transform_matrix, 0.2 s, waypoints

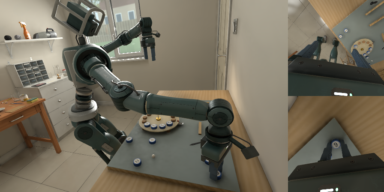R 320 -740 34, -1 -1 -100, -92 -40 1, 28. L 410 -76 325, 0 0 -100, 0 -100 0, 110. Base. Camera 30 -1015 453, 29 89 -36, 93 -35 -13
right matrix: 0.402 -0.916 -0.012 0.320 -0.916 -0.402 -0.007 -0.740 0.001 0.014 -1.000 0.034; gripper: 0.028
left matrix: 1.000 0.002 0.000 0.410 0.002 -1.000 -0.001 -0.076 0.000 0.001 -1.000 0.325; gripper: 0.110
base: 0.000 0.000 0.000

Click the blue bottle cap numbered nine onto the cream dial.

right matrix: 0.404 -0.915 -0.005 0.320 -0.915 -0.404 -0.002 -0.740 0.000 0.005 -1.000 0.044; gripper: 0.000
left matrix: 1.000 0.001 0.001 0.410 0.001 -1.000 -0.001 -0.076 0.001 0.001 -1.000 0.325
